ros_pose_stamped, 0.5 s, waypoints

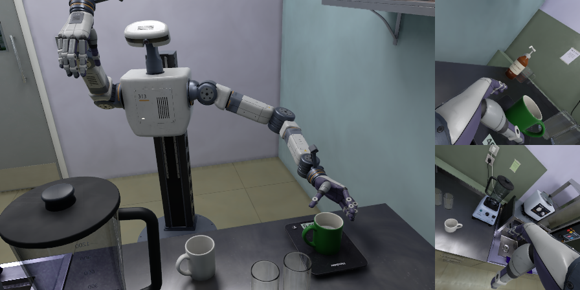R 624 -34 548, 0 0 -100, 100 0 0, 96, tips 15 -12 123, 21 106 124, 4 106 125, -13 107 122, -28 104 102. L 637 633 96, 92 -33 -21, -34 -94 0, 96, tips 15 12 123, 21 -106 124, 4 -106 125, -13 -107 122, -28 -104 102. Camera 1524 359 733, -90 -7 -42, -5 100 -5
right_pose: {position: {x: 0.6244, y: -0.0339, z: 0.5480}, orientation: {x: -0.707, y: -0.707, z: 0.000, w: 0.000}}
right_gripper: {position: 0.0960}
right_thumb: {thumb_x: 0.0150, thumb_y: -0.0120, thumb_z: 0.1231}
right_index: {index_x: 0.0211, index_y: 0.1056, index_z: 0.1242}
right_middle: {middle_x: 0.0040, middle_y: 0.1063, middle_z: 0.1253}
right_ring: {ring_x: -0.0125, ring_y: 0.1067, ring_z: 0.1216}
right_little: {little_x: -0.0281, little_y: 0.1044, little_z: 0.1022}
left_pose: {position: {x: 0.6370, y: 0.6326, z: 0.0965}, orientation: {x: 0.766, y: -0.134, z: 0.619, w: 0.109}}
left_gripper: {position: 0.0960}
left_thumb: {thumb_x: 0.0150, thumb_y: 0.0120, thumb_z: 0.1231}
left_index: {index_x: 0.0211, index_y: -0.1057, index_z: 0.1242}
left_middle: {middle_x: 0.0040, middle_y: -0.1062, middle_z: 0.1253}
left_ring: {ring_x: -0.0125, ring_y: -0.1069, ring_z: 0.1215}
left_little: {little_x: -0.0281, little_y: -0.1044, little_z: 0.1022}

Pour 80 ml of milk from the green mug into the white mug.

right_pose: {position: {x: 0.6248, y: -0.0340, z: 0.5478}, orientation: {x: -0.707, y: -0.707, z: 0.000, w: 0.000}}
left_pose: {position: {x: 0.6668, y: 0.6219, z: 0.0837}, orientation: {x: 0.766, y: -0.135, z: 0.619, w: 0.109}}
